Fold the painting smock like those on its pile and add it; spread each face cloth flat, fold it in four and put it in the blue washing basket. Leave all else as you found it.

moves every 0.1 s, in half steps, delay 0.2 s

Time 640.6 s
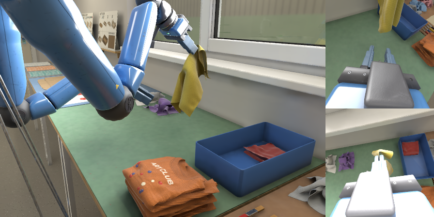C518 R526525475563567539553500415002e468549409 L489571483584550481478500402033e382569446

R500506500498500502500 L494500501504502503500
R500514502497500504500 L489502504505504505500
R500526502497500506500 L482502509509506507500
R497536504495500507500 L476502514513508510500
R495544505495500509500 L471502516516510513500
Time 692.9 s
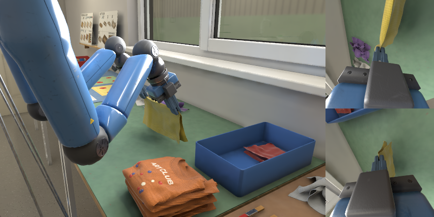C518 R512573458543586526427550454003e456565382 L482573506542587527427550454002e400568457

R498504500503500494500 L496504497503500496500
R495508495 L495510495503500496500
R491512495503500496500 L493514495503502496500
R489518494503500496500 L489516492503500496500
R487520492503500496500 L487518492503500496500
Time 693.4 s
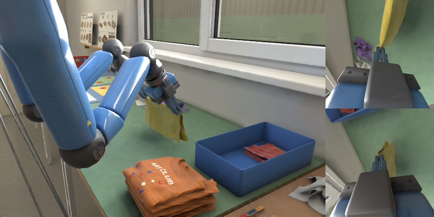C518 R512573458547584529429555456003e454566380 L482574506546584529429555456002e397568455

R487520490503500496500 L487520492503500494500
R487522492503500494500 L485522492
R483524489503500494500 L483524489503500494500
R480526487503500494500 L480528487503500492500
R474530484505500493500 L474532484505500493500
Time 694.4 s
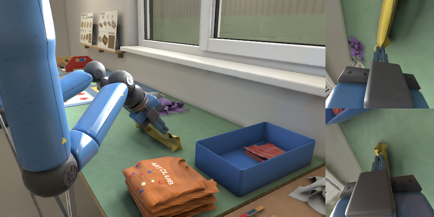C518 R500589451555576534435565460003e444569361 L471589499555576534435565460002e374568442

R469534481500500498500 L469534481500500498500
R469532481 L469534481
R469532481 L469532481
R469530481 L469530481
R470526481 L470526481
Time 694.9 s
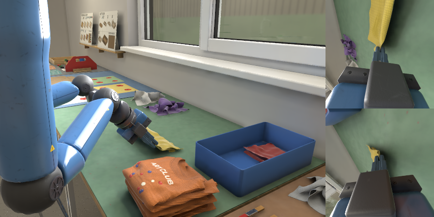C518 R492598446557575535437567461003e441569349 L462599494557575535437566461002e361564434

R472522482 L472520482
R474514484 L474514484
R476510484500500502500 L474510486500500502500
R476508486497500504500 L476508486497500504500
R478508486497500504500 L478506486497500504500
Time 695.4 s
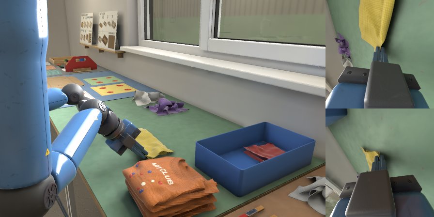C518 R484604441557575535436566461003e441568342 L454605489556575535436566461002e352560430

R483504489497500504500 L483504489
R489502492 L489504492500500502500
hold
R498500500
hold
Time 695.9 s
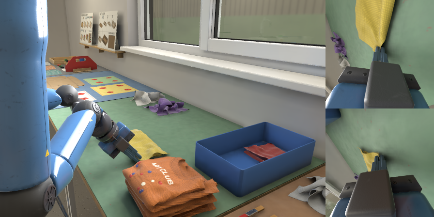C518 R479606438554577533435564459003e442567339 L449606486554577534435564460002e347558428

hold
R500498500499500504510 L498498500497500504510
R498498500497500506518 L496496497495500505518
R496496497495500507500 L496494497495500509500
R494496497494500511528 L496494497492500511528
R494494497494500513500 L494494497492500511500
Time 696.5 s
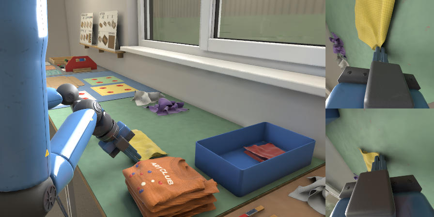C518 R479606438553579532433562459003e441567339 L449606486553579532433562459002e348558428

R491494495492500511500 L491494495492500511500
R487494490495500507500 L485492492495500509500
R483492489497500508500 L481492491497500508500
R481492489495500507500 L481492493497500508500
R483492491495498505500 L483490495495500505500
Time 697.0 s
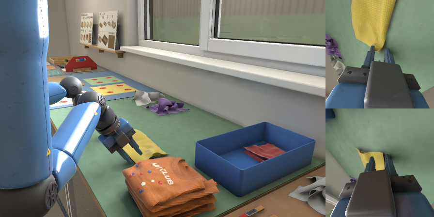C518 R477604436545585528428553455031e441568342 L447604484544585527428552455030e351560429

R490490497495496505500 L488490502495500505500
R496486501491492505500 L493490509497500506500
R497484510487484506500 L494488513497500506500
R496484514485476506500 L492486515495500505500
R496484516483472504500 L491486519497500506500
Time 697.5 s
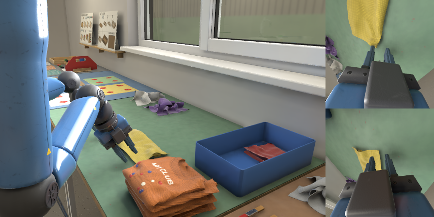C518 R473601435539589524427546450031e441568343 L443601484540589524425546453030e353560428

R494486515481470503500 L489486521497500508500
R493488517483468504500 L488486523497500508500
R493492519484468502506 L490486523497500506500
R495496521486470502500 L491490521497500504500
R496500524487470504512 L491492519497500504500
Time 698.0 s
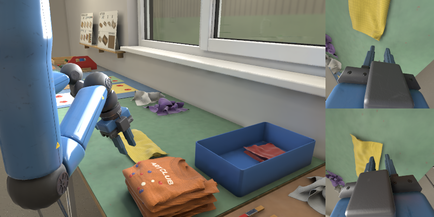C518 R471597439529594519442533426031e442569353 L440598489534592521422540452030e360563427

R498500526487468504500 L495492521497500504500
R499500530486466502510 L498494524497500504500
R501502535488466502500 L500496526497500504500
R505502535487466504506 L502496527497500504500
R505500535487466504500 L503496523
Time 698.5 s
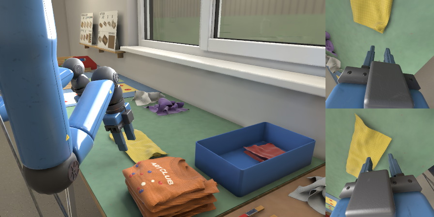C518 R471597446522597514467521408049e444569364 L438595495531593518421536451030e368565429

R505500535489466504506 L504498515500500502500
R503502531491466505500 L501498506
R504502529491468503504 L500498502
R506504527493468503500
R506506525493468505505
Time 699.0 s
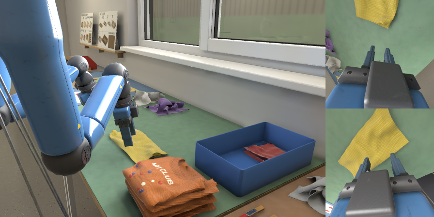C518 R472598455514599509499509400061e447567377 L439595500529594517420534451030e373567433

R506508525493468505500
R504508525493468505504
R505510521493470505500
R505512519495474505505
R504514515495478505500
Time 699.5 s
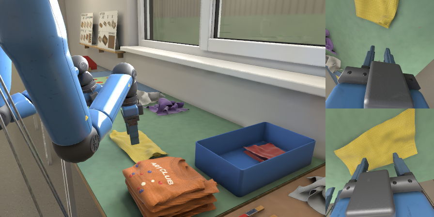C518 R473600463508600505530503405074e450564385 L439595501529594517420534451030e373567433

R502514510495484503500
R503514509497488504500
R501516506497492506500
R500516502497496506500
R500512502497498504500
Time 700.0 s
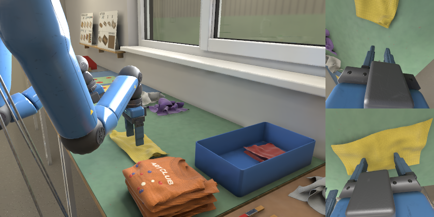C518 R474603466503600502546500411079e452562390 L439595500529594517420534451030e373567433

R500506502
R500502500
hold
hold
hold
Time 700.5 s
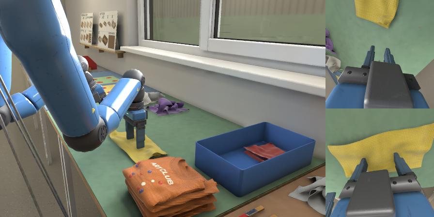C518 R474607467500600500549500413079e453562392 L439595501529594517420534451030e373567433

R500502500
R500506500
R500508500
R500508500500500500490
hold
hold
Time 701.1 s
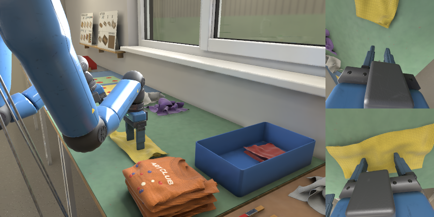C518 R474608467500600500549500413079e453562391 L439595500529594517420534451030e373567433

hold
hold
hold
R500504498500500500490
R500504500500500500490
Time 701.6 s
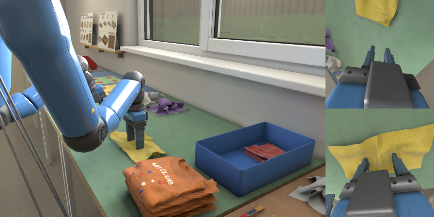C518 R474608467500600500549500413069e453562391 L439595500529594517420534451030e373567433

hold
hold
R500506498500500502492
hold
R500504498
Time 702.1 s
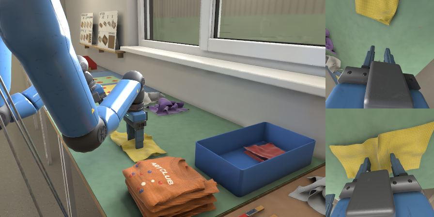C518 R474608467500600500549500413053e453562391 L439595500529594517420534451030e373567433

hold
R500504500500500500491
hold
hold
R498506498
R498504498500500500492
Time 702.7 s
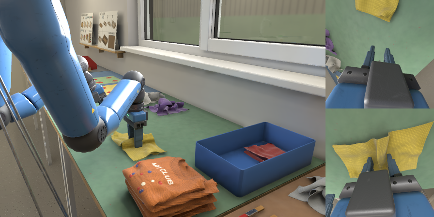C518 R475608467500600500549500413042e453562391 L439595500529594517420534451030e373567433

hold
R500504500
R500506500
R500506500500500502490
R500506500500500502490
hold
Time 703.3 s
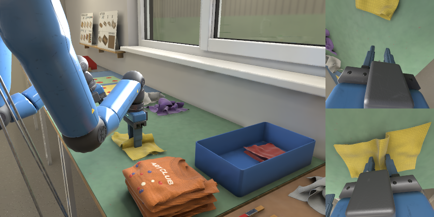C518 R474608467500600500549500413034e453562391 L439595500529594517420534451030e373567433

R500504498
R500504498498500500492
hold
hold
hold
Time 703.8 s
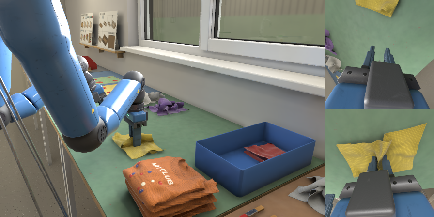C518 R475608467500600500549500413017e453562391 L439595500529594517420534451030e373567433

R500506500500500500491
hold
R498506498500500500495
hold
hold
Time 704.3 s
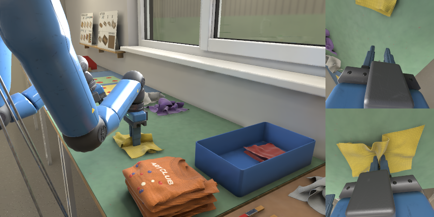C518 R475608467500600500549500413009e453562392 L439594500529594517420534451030e373567433

hold
R498506498
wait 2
R500498500500500500500
R500496498500498498500
R500488498503498496500
R500478498503498494500
R502474500503498492500
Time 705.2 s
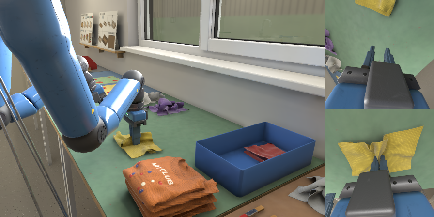C518 R475607467501600501550500413007e452562391 L439595500529594517420534451030e373567433

R502472500505498493500
R504470499505498491500
R506470499503498490500
R508470501505498491500
R512466504505498491500
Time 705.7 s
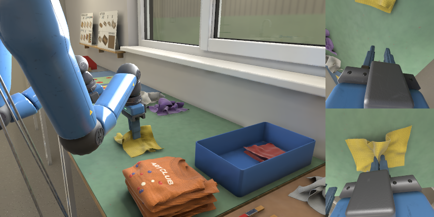C518 R475600467508600505551500414007e451563389 L439595501529594517420534451030e373567433

R512466502505498491500
R514466502505500491500
R516468502505500491500
R518466503505500491500
R520466501505500491500
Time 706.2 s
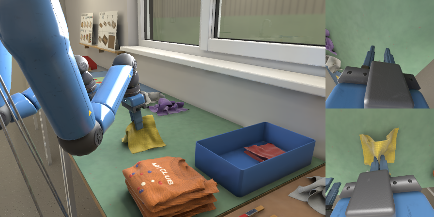C518 R478591467516598510553500415007e451563389 L439595501529594517420534451030e373567433

R522466501505500491500
R524468502505500493500
R526470502503500492500
R528472500503500492500
R530474501503500494500
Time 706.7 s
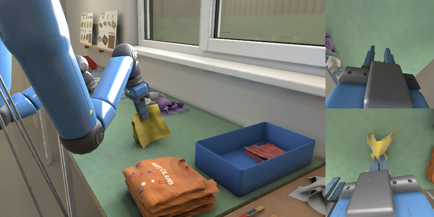C518 R484582468525596516553500415007e452562390 L439595500529594517420534451030e373567433

R532476501503500496500
R535476499503500496500
R539478498
R543480498500500498500
R547480497500500498500
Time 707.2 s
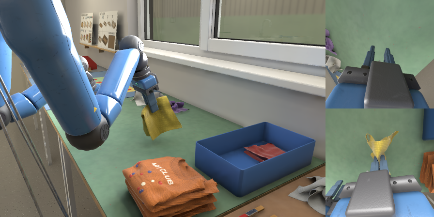C518 R492575468529594518553500415007e454561393 L439595500529594517420534451030e373567433

R549482495500500498500
R549484495502500498500
R547486495
R546490493500500498500
R546492493
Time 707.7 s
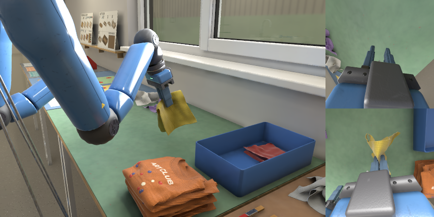C518 R506570467530593519553500415007e460559395 L439595501529594517420534451030e373567433

R544496493
R544500491
R544502491500500502500
R544502491499500504500
R544502489499500504500
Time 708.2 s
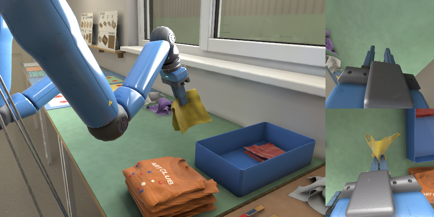C518 R518568465531593519553500415007e466557396 L439595501529594517420534451030e373567433

R540502488499500504500
R533502485499500504500
R525504482499500504500
R517506478499500504500
R514508478501500506500
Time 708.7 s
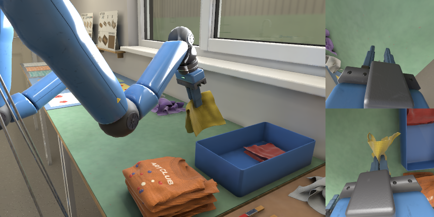C518 R530569462527594519553501415007e472555396 L439595501529594517420534451030e373567433

R511512479503500507500
R513516480503500507500
R513514480503498507500
R514512478503498507500
R514510476503498507500
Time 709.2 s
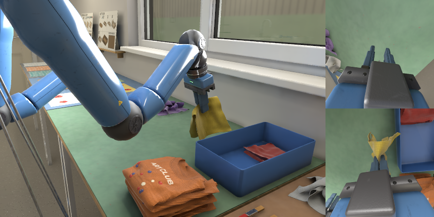C518 R534572456522596520553506415007e475556393 L439595500529594517420534451030e373567433

R514508474503498507500
R516506472505500507500
R516506472505500507500
R519504470505498507500
R519504470505498507500
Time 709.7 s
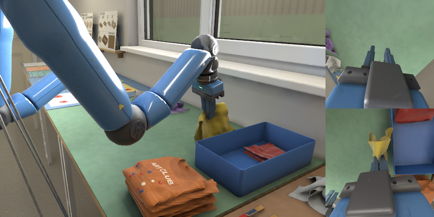C518 R538575450515596524554512417007e477556388 L439595501529594517420534451030e373567433

R519506470503500507500
R519506470501500506500
R519508470501498506500
R519510469501500506500
R519514469501500506500
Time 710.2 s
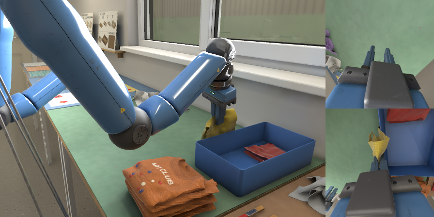C518 R543577441509596527554518418007e480557384 L439595500529594517420534451030e373567433

R519516467499500506500
R519518469499498506500
R519522470499498506500
R519526469497500508500
R517528470495500507500
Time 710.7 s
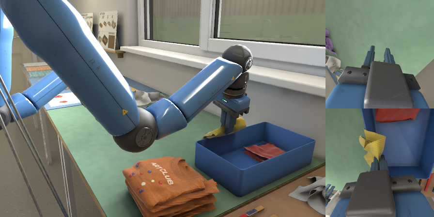C518 R549581433502596527553522418007e484556380 L439595500529594517420534451030e373567433

R511518481
hold
hold
hold
hold
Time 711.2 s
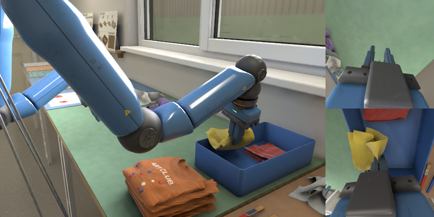C518 R552586427498597525553522418007e486556378 L439595500529594517420534451030e373567433

hold
hold
hold
hold
R506516487497500504500
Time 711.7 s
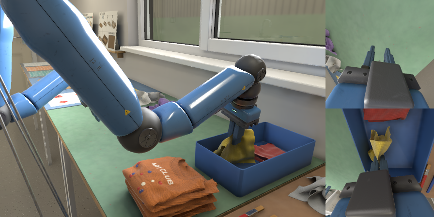C518 R552586427498597525553522418007e486556379 L439595500529594517420534451030e373567433

R514530476497498508500
R515530478497498508500
R511520483497500504500
R503510490
hold
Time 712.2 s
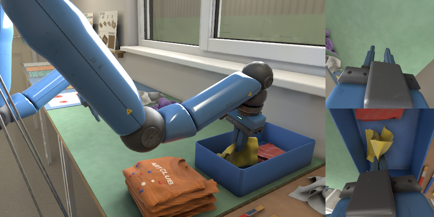C518 R555591423494597523552523418007e488555378 L439595500529594517420534451030e373567433

hold
hold
hold
R503506496500500502500
R507512491498500502500
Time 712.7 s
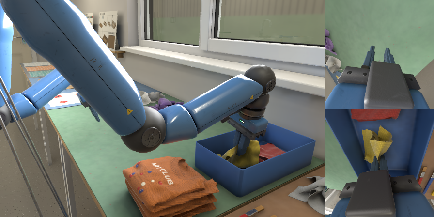C518 R555592422494597522552522418007e488555377 L439595500529594517420534451030e373567433

R510518485496500501500
R513522480495500503500
R514524478493500503500
R513524480494500501500
R511522483494500499500
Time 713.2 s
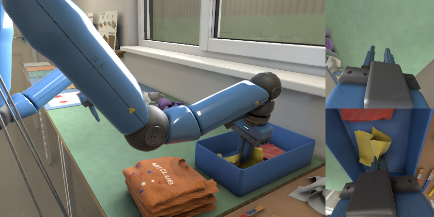C518 R558597418491598519552521417007e490554377 L439595500529594517420534451030e373567433

R508520485492500499500
R508516489492500499500
R505512491494500497500
hold
R500502498
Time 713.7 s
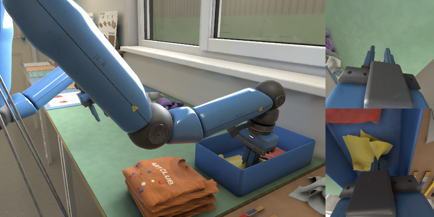C518 R560603414492599513552515416007e492553377 L439595500529594517420534451030e373567433

hold
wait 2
R498492502
R497482504500500498500
R497472506501500496500
R495464507501500494500
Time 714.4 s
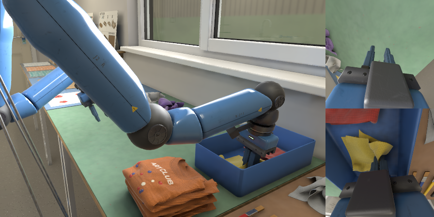C518 R561603414493599512552514416007e491553377 L439595500529594517420534451030e373567433

R493460509501500492500
R495458509503500490500
R495456509503502490500
R495458509503502490500
R495456509504500488500
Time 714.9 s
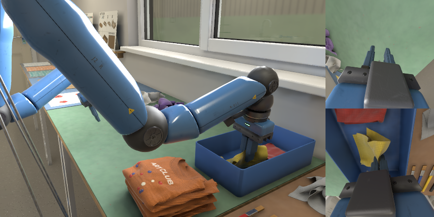C518 R559593416499599514553512416007e489554377 L439595500529594517420534451030e373567433

R493454509504500484500
R492452511506502485500
R492452513506502485500
R492454515504500484500
R492458515504500486500
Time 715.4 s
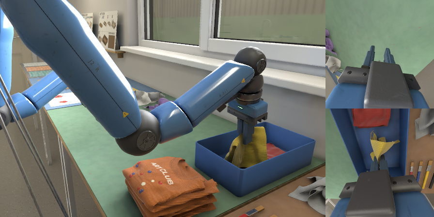C518 R557580419512598518553509416007e485556377 L439595500529594517420534451030e373567433

R489458519504502486500
R486456522504502486500
R484456526504500488500
R481458530504500488500
R481468531503500490500
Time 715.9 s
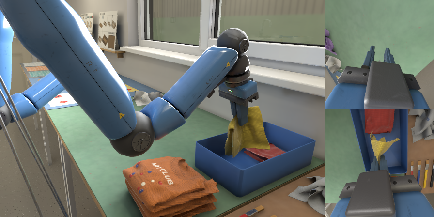C518 R555568424526594522553505415007e482558379 L439595500529594517420534451030e373567433

R479480531501500494500
R478488535501500496500
R478496537
R476500537
R476500539498500500500
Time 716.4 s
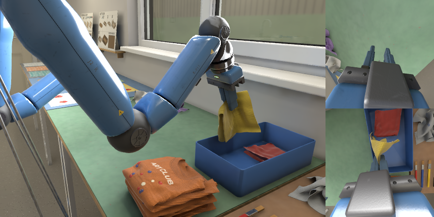C518 R549560432533591524553503415007e479557383 L439595500529594517420534451030e373567433

R476500541
R476500541
R476498537
R476500537
R478506537498500502500
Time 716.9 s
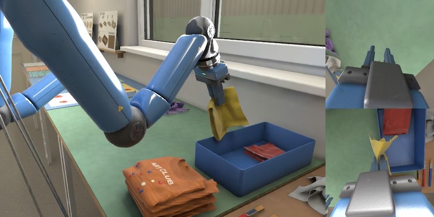C518 R542561443533592523553502415007e477557388 L439595501529594517420534451030e373567433

R478512535
R476520535497500506500
R479526533497500508500
R484522526497500506500
R489516517497500504500
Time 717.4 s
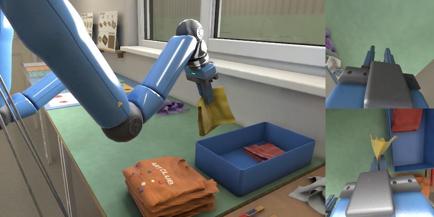C518 R536563453531593521553501415007e475556393 L439595500529594517420534451030e373567433

R495508507
hold
hold
hold
hold
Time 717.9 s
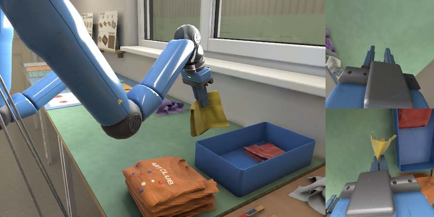C518 R534567458528594519553501415007e474555395 L439595501529594517420534451030e373567433

hold
hold
hold
hold
hold
